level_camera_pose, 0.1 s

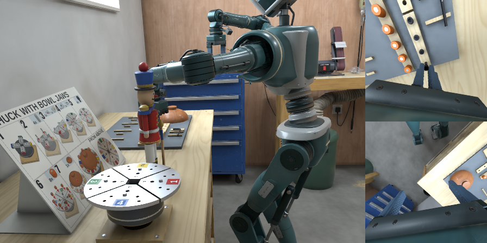R 166 120 1586, 0 100 0, -60 0 -80, 110. L -123 338 1124, 0 100 0, 79 0 -61, 11. Base. Camera 403, -1 26 97, 100 6 0
R541530646500600500440500420110 L469584531500600500579500439011 B500500500

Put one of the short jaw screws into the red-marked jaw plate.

L472578530500600500580500440000
